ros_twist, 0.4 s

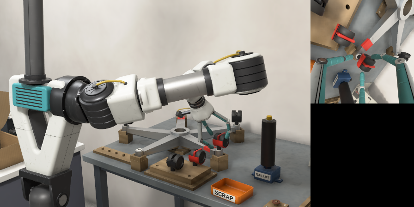R 607 -285 126, 55 -9 -83, 82 -12 56, 63, tips 0 -38 199, 33 18 199, -33 19 199. Base. Camera -839 -948 727, 81 52 -28, 53 -85 -4

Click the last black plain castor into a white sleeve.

twist: {linear: {x: -0.149, y: 0.081, z: 0.031}, angular: {x: 0.02, y: 0.08, z: 0.00}}
gripper: {position: 0.063}
thumb: {thumb_x: 0.000, thumb_y: 0.000, thumb_z: 0.000}
index: {index_x: 0.000, index_y: 0.000, index_z: 0.000}
middle: {middle_x: 0.000, middle_y: 0.000, middle_z: 0.000}
cmd_vel: {linear: {x: 0.000, y: 0.000}, angular: {z: 0.000}}
